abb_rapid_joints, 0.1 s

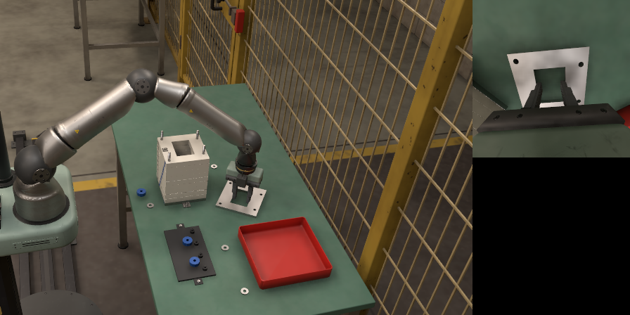R joints -14 53 -35 76 32 60 98, 662 -69 14, 0 0 -100, 83 -56 0, 37. Torso joints 484. Base. Camera 101 -1395 1281, 29 74 -61, 95 -30 10
MoveAbsJ [-14.3,53.3,-35.5,76.4,32.2,60.3,98.0], vmax, fine, tool0;
g_MoveTo 36.8;
Set_torso [484.5];
Set_base [0.0,0.0,0.0];

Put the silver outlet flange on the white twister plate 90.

MoveAbsJ [-14.6,51.8,-36.1,75.8,31.4,62.3,98.6], vmax, fine, tool0;
g_MoveTo 50.8;
